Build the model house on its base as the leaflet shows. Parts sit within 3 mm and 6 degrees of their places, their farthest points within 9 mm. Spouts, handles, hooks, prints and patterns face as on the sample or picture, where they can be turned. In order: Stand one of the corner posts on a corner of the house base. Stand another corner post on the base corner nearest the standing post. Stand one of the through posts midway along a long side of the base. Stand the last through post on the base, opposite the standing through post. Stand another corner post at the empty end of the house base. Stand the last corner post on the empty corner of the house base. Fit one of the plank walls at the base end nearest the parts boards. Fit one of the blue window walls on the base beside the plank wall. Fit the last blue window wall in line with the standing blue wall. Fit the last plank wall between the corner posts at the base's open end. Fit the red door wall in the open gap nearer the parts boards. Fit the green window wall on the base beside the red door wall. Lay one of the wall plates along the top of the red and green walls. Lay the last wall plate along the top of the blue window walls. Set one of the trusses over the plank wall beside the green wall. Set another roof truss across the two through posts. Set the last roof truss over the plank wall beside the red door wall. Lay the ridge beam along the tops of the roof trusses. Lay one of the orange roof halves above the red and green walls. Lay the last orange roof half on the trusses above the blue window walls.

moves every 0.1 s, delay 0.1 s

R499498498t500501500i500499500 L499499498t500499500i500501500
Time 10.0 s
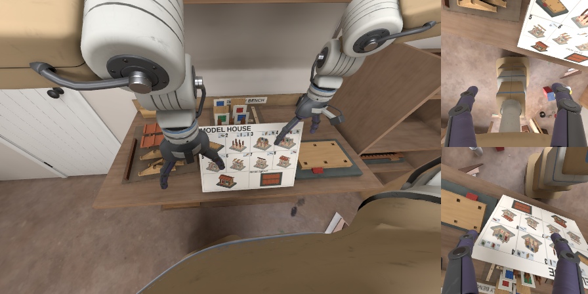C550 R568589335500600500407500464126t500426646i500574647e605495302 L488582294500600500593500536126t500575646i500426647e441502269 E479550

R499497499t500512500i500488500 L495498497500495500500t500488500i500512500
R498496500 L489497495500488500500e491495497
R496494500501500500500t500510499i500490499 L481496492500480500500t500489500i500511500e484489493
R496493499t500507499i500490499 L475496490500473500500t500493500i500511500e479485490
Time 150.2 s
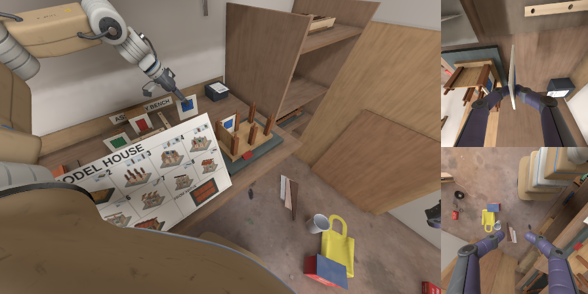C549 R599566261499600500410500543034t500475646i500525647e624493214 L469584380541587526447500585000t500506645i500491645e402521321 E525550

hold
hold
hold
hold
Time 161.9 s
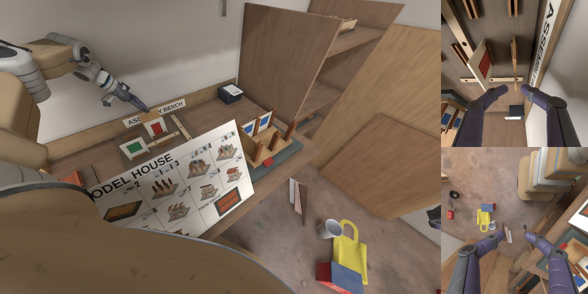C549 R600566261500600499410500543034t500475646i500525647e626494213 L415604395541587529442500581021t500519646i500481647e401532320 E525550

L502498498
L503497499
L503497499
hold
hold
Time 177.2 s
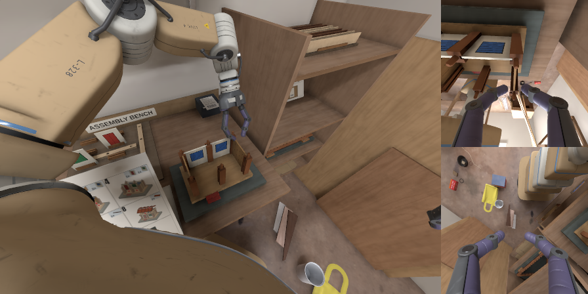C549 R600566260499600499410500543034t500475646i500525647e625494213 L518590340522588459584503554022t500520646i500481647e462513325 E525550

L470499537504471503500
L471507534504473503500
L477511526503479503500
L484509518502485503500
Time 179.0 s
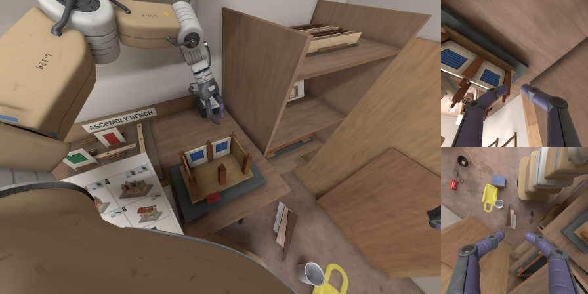C549 R600566260499600499410500543034t500475646i500525647e625494213 L504592362533593482543503590022t500520646i500481647e445515329 E525550

B483520509
L494498498500499499500 B477527513
B472534516
B467540519
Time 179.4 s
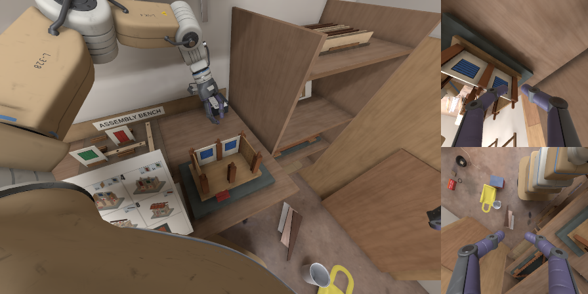C550 R599566260499600499410500543034t500475646i500525647e624493213 L503591361533593482543503590022t500520646i500481647e443515329 E525550

B463544521
B460546522
B460546522
B461545522
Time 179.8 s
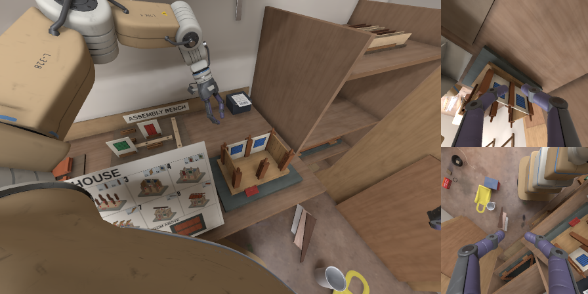C550 R600566260499600499410500543034t500475646i500525647e625493212 L503592361533592482543503590022t500520646i500481647e444515329 E525550

B462544521
B466540519
B471535517
B477528513
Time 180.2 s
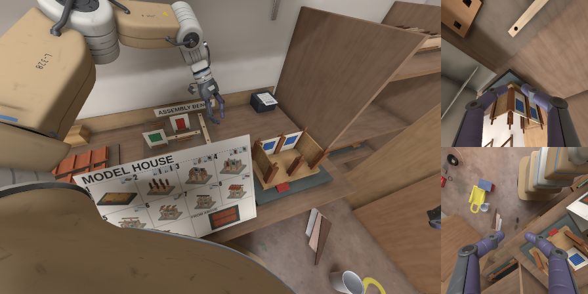C549 R600566261500600499410500543034t500475646i500525647e626494213 L504592362534592482543502590022t500520646i500481647e446515329 E525550

B483520510
B490512506
hold
hold
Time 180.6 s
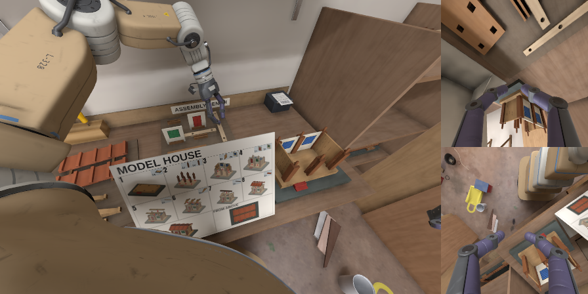C549 R601566261500600499410500543034t500475646i500525647e627494213 L504592362534592482543502590022t500520646i500481647e447515329 E525550

hold
hold
hold
L490502506501494501500
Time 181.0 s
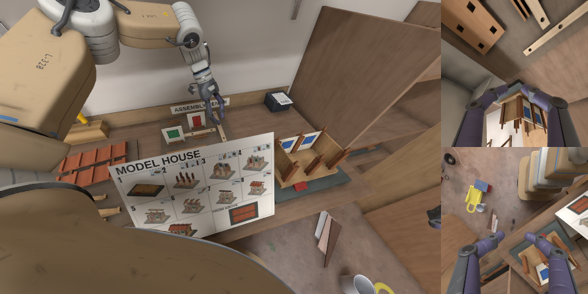C550 R600566260499600499410500543034t500475646i500525647e625494213 L503592362533592482543503590022t500520646i500481647e445515329 E525550

L483505516501488502500
L475508524501482503500
L469510530502478503500
R499499499 L467510533502476504500
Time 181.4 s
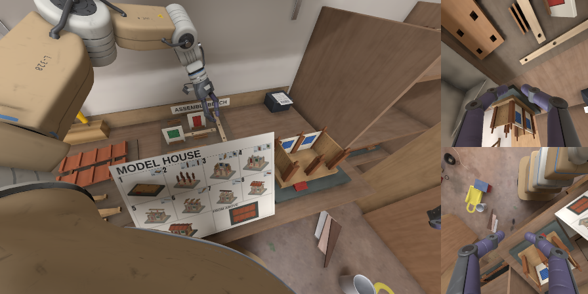C549 R600566260499600499410500543034t500475646i500525647e625494213 L497594368533594488528503596022t500520646i500481647e442517330 E525550

L465509535502475505500
L466507535502475505500
L468507533501476504500
L472505529501482503500
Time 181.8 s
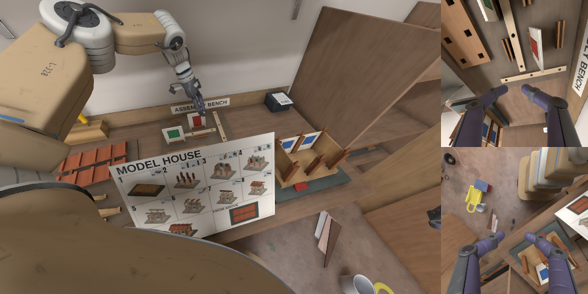C549 R600566260499600499410500543034t500475646i500525647e625494213 L483598384529596501492501600022t500520646i500481647e440521331 E525550

L478504522501489503500
L487507513
L495509504501498501500
L498507499
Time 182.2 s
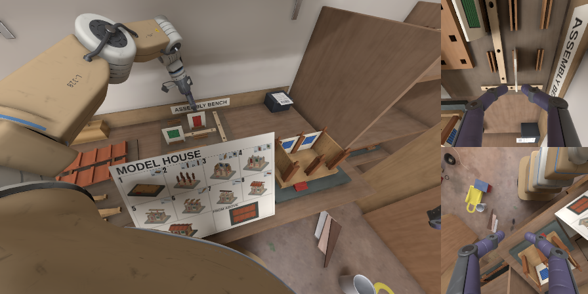C550 R600566260500600499410500543034t500475646i500525647e625494213 L474601394525597507474500596022t500520646i500481647e447527332 E525550

hold
hold
L500499497
L500501497
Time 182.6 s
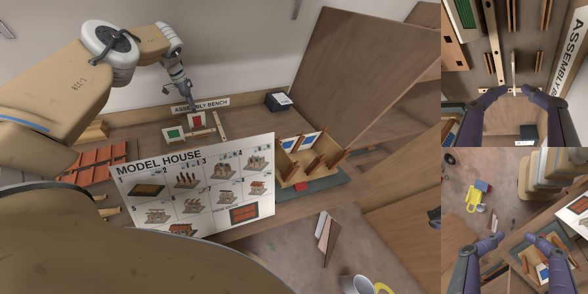C549 R600566260500600499410500543034t500475646i500525647e625494213 L473604395525597507473500596022t500520646i500481647e447528332 E525550

L501510497
L502520497500501500500
L501523497
L500520497
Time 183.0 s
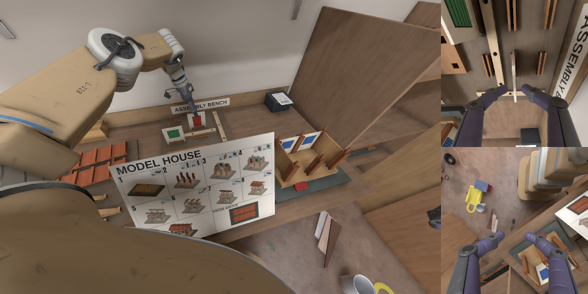C549 R600566260499600499410500543034t500475646i500525647e625494213 L474610394525597507474500597022t500520646i500481647e448531332 E525550

L499512497
hold
hold
L500498497
hold
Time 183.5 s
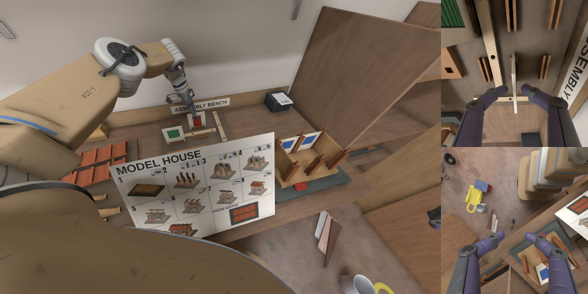C549 R600566260499600499410500543034t500475646i500525647e625494213 L474614394525597507474500597022t500520646i500481647e448535332 E525550

hold
L499498497
L499498496
hold
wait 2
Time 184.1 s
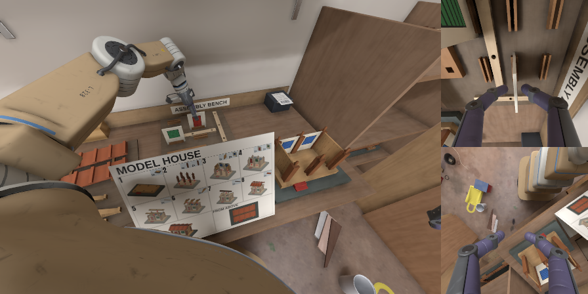C549 R600566260499600499410500543034t500475646i500525647e625494213 L474614394525597507474500597022t500520646i500481647e447534332 E525550

Lt500496500i500505500
hold
Lt500496501i500505500
Lt500496501i500505500
Lt500495500i500505500
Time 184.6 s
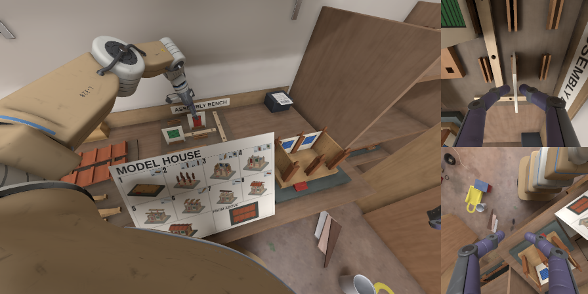C549 R600566260499600499410500543034t500475646i500525647e625494213 L474614394525597507474500597014t500516646i500485647e447534332 E525550

Lt500494500i500505500
Lt500494500i500505500
Lt500495500i500506500
L499493497t500495498i500508497
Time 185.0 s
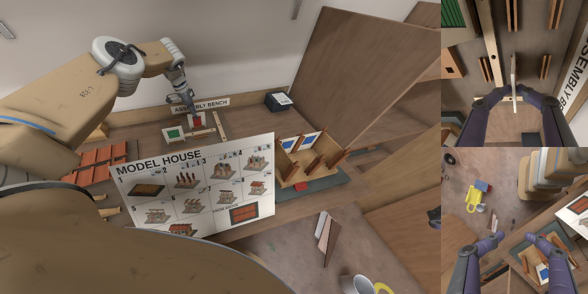C549 R600566260499600499410500543034t500475646i500525647e625494213 L474614394525597507474500597002t500510647i500490647e447534332 E525550

L499484497t500485492i500523487
L503476495t500476485i500535476
L510474491t500473483i500538472
L522476485500501500500t500473483i500538472
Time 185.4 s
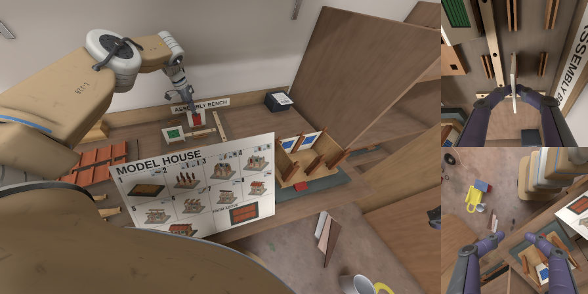C550 R600566260499600499410500543034t500475646i500525647e625494213 L475609394525597507474500597000t500508646i500493646e446531332 E525550

L535479478500502500500
L543481473500503500500
L544481469499503500500
L541480466499503500500
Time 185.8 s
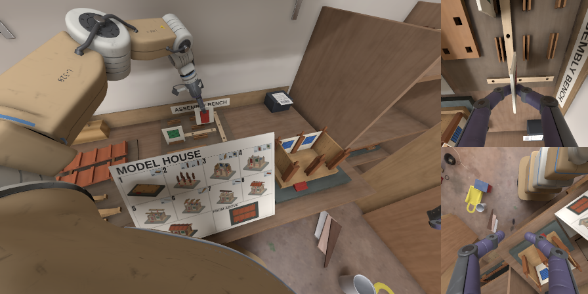C549 R600566260500600499410500543034t500475646i500525647e625494213 L488600387525597507476499597000t500507645i500493646e447523331 E525550

L536479464499503500500
L529480467500503499500
L520484475
L511489484499501500500
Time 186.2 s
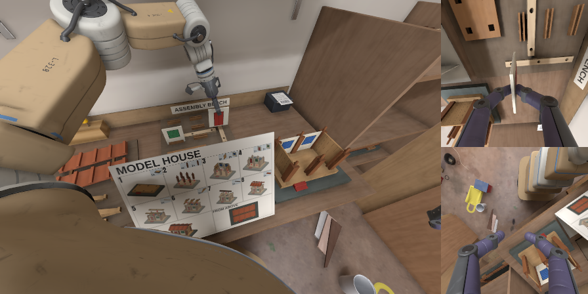C549 R600566260499600499410500543034t500475646i500525647e625494213 L503592373525597506480499598000t500507645i500493646e448517330 E525550

L504495492499501500500
hold
hold
hold
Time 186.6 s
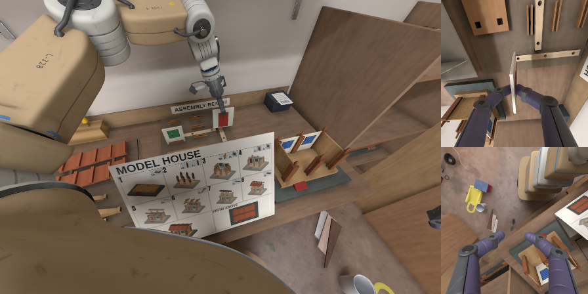C549 R600566261499600499410500543034t500475646i500525647e625494213 L507590369525597505481500598000t500507645i500493646e448516329 E525550

hold
hold
L498499500
hold
hold
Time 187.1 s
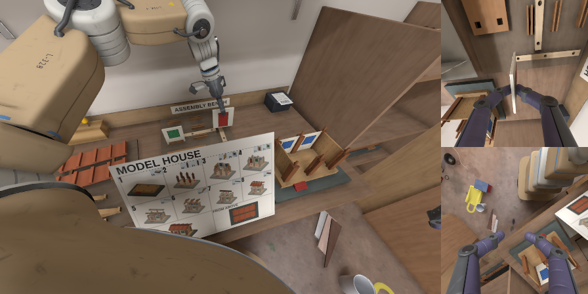C549 R600566260499600499410500543034t500475646i500525647e625494213 L507590370525597505481500598000t500507645i500493646e448516329 E525550

hold
B501497502
L499499499 B503486509
B506471517
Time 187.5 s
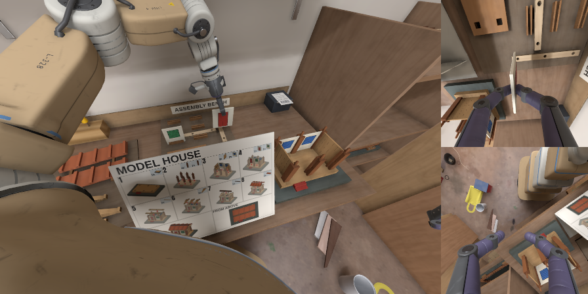C549 R600566260500600499410500543034t500475646i500525647e626494213 L507590370526597505481500598000t500507645i500493646e449516329 E525550

B509458525
B512448531
B514444533
B514445533
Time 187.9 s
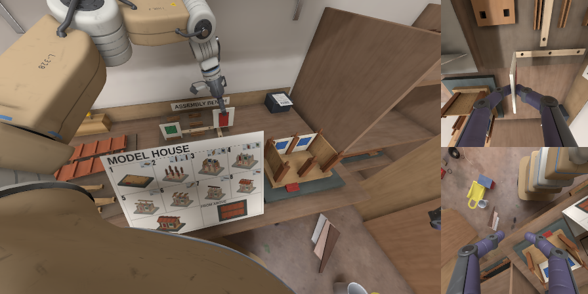C549 R601566260499600499410500543034t500475646i500525647e626494213 L507590370525597505482500598000t500507645i500493646e450516329 E525550

B512450530
B509459525
B506472517
B503486508
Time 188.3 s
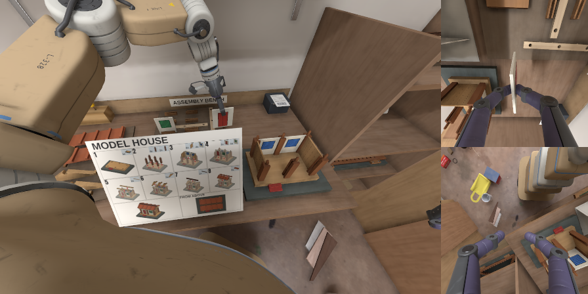C549 R600566261499600499410499543034t500475646i500525647e624494213 L506590370525597505481500598000t500507645i500493646e447516329 E525550

hold
hold
hold
hold
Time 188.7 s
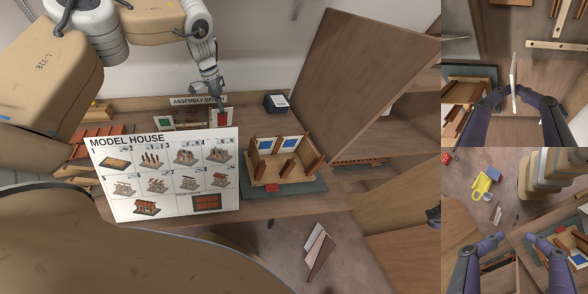C549 R599566261500600499410500543034t500475646i500525647e625493213 L506590370526597505481500598000t500507645i500493646e448516329 E525550

hold
hold
hold
hold
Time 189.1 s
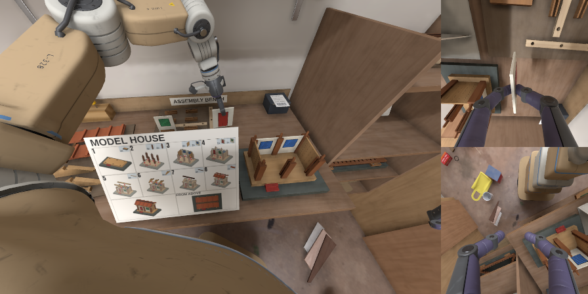C549 R600566260499600499410500543034t500475646i500525647e625494213 L506590370525597505481500598000t500507645i500493646e448516329 E525550

L506492492
L516484485500501500500
L525476478499502500500
L530471473498502500500e525480488
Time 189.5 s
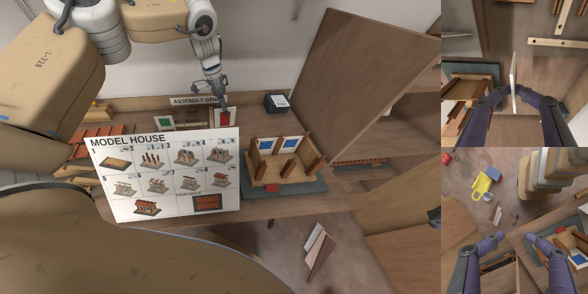C550 R600566260500600499410500543034t500475646i500525647e625494213 L510587367526597505482500598000t500507645i500493646e450514328 E525550

L533470470499502500500e527478485
L533472468499502500500e527479483
L533475465498502500500e527483483
L532478463498502500500
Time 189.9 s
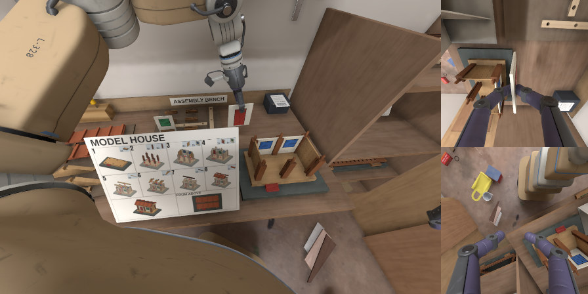C549 R600566260499600499410500543034t500475646i500525647e625494213 L523575355525597502485502599000t500507645i500493646e460505323 E525550

L532483460499503499500
L529490459499503499500
L528496456498502500500t500474484i500539471e520494485
L526502455498502500500
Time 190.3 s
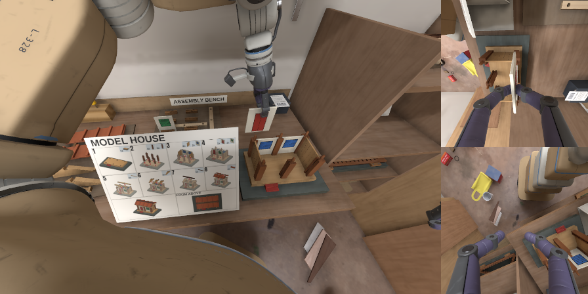C549 R600566261499600499410500543034t500475646i500525647e625494213 L537569339525597500489503599000t500507645i500493646e469501317 E525550

L523506456
L520508460499502499500
L514509471
L508509482
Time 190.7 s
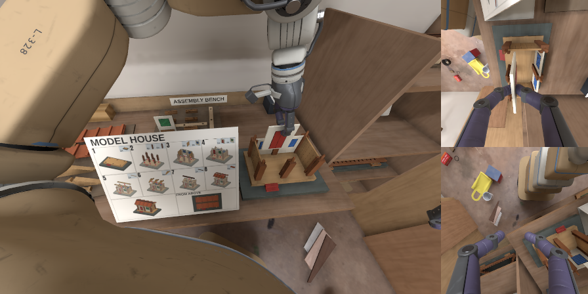C549 R600566261499600499410500543034t500475646i500525647e625494213 L548571322525597498491505599000t500507645i500493646e476501313 E525550

L502505492
hold
L498498499499500500500
hold
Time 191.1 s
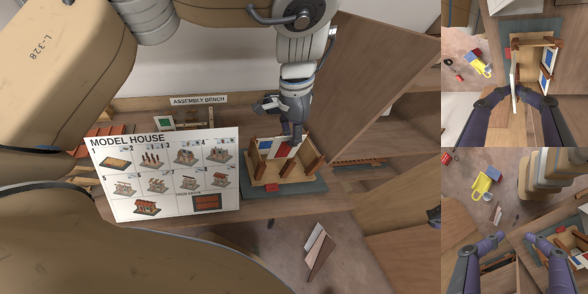C549 R600566261499600499410500543034t500475646i500525647e625494213 L551574317525597497491505599000t500507645i500493646e478502312 E525550

hold
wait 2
L498499500
hold
hold
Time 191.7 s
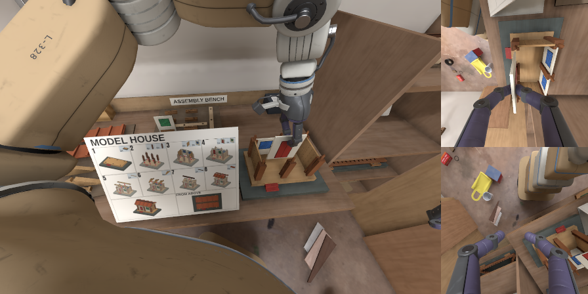C549 R600566261499600499410500543034t500475646i500525647e625494213 L551573317525597496491506599000t500507645i500493646e478502312 E525550

hold
L498504499
L499510499501501499500
L499513500
L498512500
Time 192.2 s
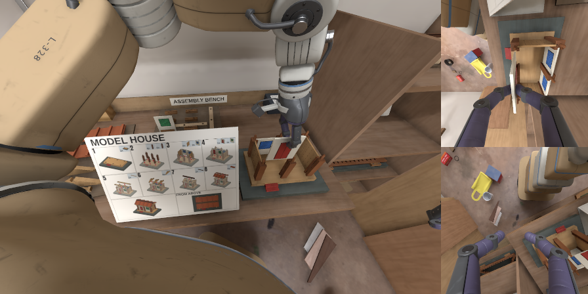C549 R600566261499600499410500543034t500475646i500525647e625494213 L551576317526597497492506600000t500507645i500493646e478504313 E525550

L498511499
L498510499
L498506499
hold
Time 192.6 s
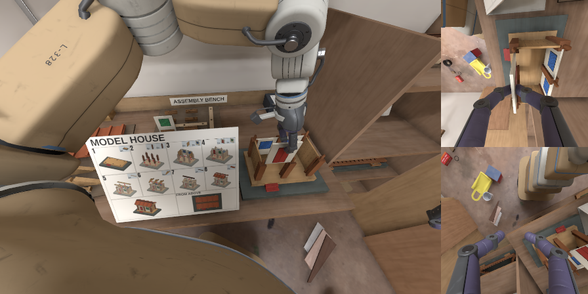C549 R600566261499600499410500543034t500475646i500525647e625494213 L551581317526597497492505600000t500507645i500493646e478507315 E525550

hold
hold
L499508500
L499518500
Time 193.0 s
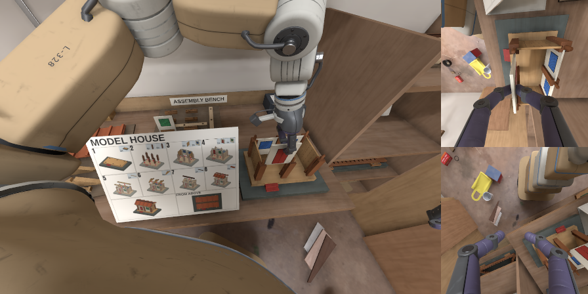C549 R600566261499600499410500543034t500475646i500525647e625494213 L551582317526597497492505600000t500507645i500493646e478507315 E525550

L498525499500499500500
L498527499
L498528499
L498527499
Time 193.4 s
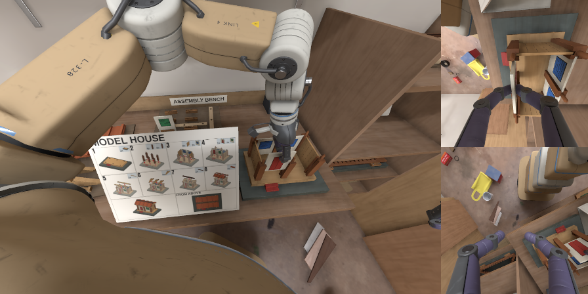C549 R600566261499600499410500543034t500475646i500525647e625494213 L551593317526597497491506599000t500507645i500493646e479513317 E525550

L498524499
L499521499499500500500
L499514499
L498508500
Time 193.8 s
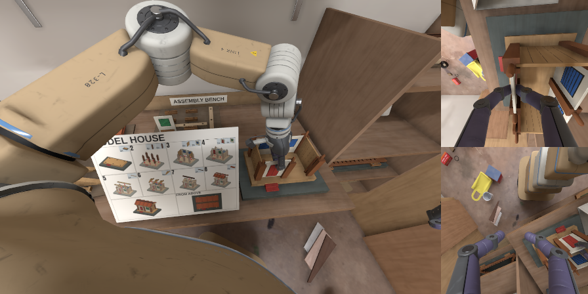C549 R600566261499600499410500543034t500475646i500525647e625494213 L551604317525597496491507599000t500507645i500493646e480520319 E525550

L498503500
hold
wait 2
Lt500487493i500522488
L498499499501501500500t500501500i500501500
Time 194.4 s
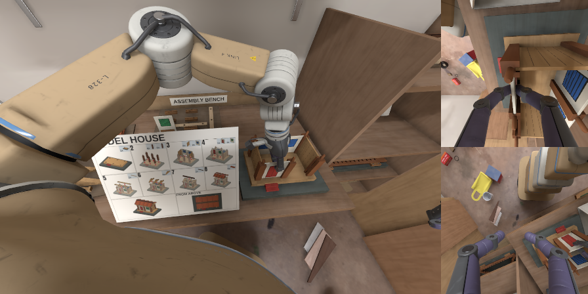C549 R600566261499600499410500543034t500475646i500525647e625494214 L551605317526597496492506599000t500507645i500493646e480522320 E525550

L498498499t500502500i500498500
L498497499500500500500t500504500i500496500
L499489499t500510500i500490500
L499480499t500511500i500489500e499486496
